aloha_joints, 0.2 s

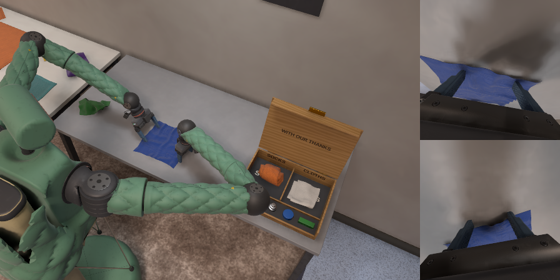R joints 81 67 -98 127 -102 77 -17, 587 -308 820, 1 5 -100, -98 21 0, 75. L joints 100 27 -122 114 -84 32 -16, 641 -79 816, -4 -50 -86, 100 -7 0, 104. Torso joints 623. Base. Camera -353 -814 2258, 58 23 -78, 42 -91 4
[1.745, 0.474, -2.123, 1.982, -1.468, 0.557, -0.275, 0.94, 1.422, 1.178, -1.706, 2.221, -1.775, 1.336, -0.290, 0.68, 0.623, 0.000, 0.000, 0.000]

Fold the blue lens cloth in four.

[1.742, 0.472, -2.125, 1.980, -1.469, 0.558, -0.276, 0.94, 1.434, 1.181, -1.695, 2.224, -1.758, 1.353, -0.293, 0.68, 0.623, 0.000, 0.000, 0.000]
